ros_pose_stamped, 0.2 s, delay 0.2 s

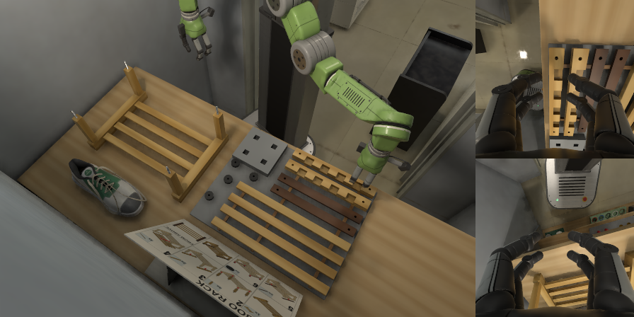R 221 -155 145, 0 0 -100, 0 100 0, 42, tips 18 -29 147, 18 29 147, -18 29 147, -18 -28 147. L 141 558 98, -1 0 -100, 96 28 -1, 40, tips 18 28 147, 18 -28 147, -18 -28 146, -18 28 146. Base. Camera 696 690 1024, -29 -40 -87, -76 65 -4
right_pose: {position: {x: 0.2208, y: -0.1552, z: 0.1452}, orientation: {x: 0.000, y: 1.000, z: 0.000, w: 0.001}}
right_gripper: {position: 0.0419}
right_thumb: {thumb_x: 0.0184, thumb_y: -0.0291, thumb_z: 0.1470}
right_index: {index_x: 0.0184, index_y: 0.0288, index_z: 0.1466}
right_middle: {middle_x: -0.0184, middle_y: 0.0288, middle_z: 0.1468}
right_ring: {ring_x: -0.0184, ring_y: -0.0285, ring_z: 0.1467}
left_pose: {position: {x: 0.1414, y: 0.5578, z: 0.0983}, orientation: {x: -0.600, y: -0.800, z: 0.002, w: 0.004}}
left_gripper: {position: 0.0400}
left_thumb: {thumb_x: 0.0184, thumb_y: 0.0281, thumb_z: 0.1468}
left_index: {index_x: 0.0184, index_y: -0.0279, index_z: 0.1467}
left_middle: {middle_x: -0.0184, middle_y: -0.0280, middle_z: 0.1463}
left_ring: {ring_x: -0.0184, ring_y: 0.0279, ring_z: 0.1463}
base: {forward: 0.0000, left: 0.0000, turn_left: 0.000}

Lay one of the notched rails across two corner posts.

right_pose: {position: {x: 0.2208, y: -0.1551, z: 0.1451}, orientation: {x: 0.000, y: 1.000, z: 0.000, w: 0.001}}
right_index: {index_x: 0.0184, index_y: 0.0296, index_z: 0.1466}
right_middle: {middle_x: -0.0184, middle_y: 0.0286, middle_z: 0.1469}
right_ring: {ring_x: -0.0184, ring_y: -0.0281, ring_z: 0.1468}
left_pose: {position: {x: 0.1388, y: 0.5580, z: 0.0466}, orientation: {x: -0.600, y: -0.800, z: 0.003, w: 0.001}}
left_gripper: {position: 0.0399}
left_thumb: {thumb_x: 0.0184, thumb_y: 0.0286, thumb_z: 0.1468}
left_index: {index_x: 0.0184, index_y: -0.0282, index_z: 0.1467}
left_middle: {middle_x: -0.0184, middle_y: -0.0278, middle_z: 0.1463}
left_ring: {ring_x: -0.0184, ring_y: 0.0278, ring_z: 0.1463}
base: {forward: 0.0000, left: -0.0001, turn_left: 0.000}
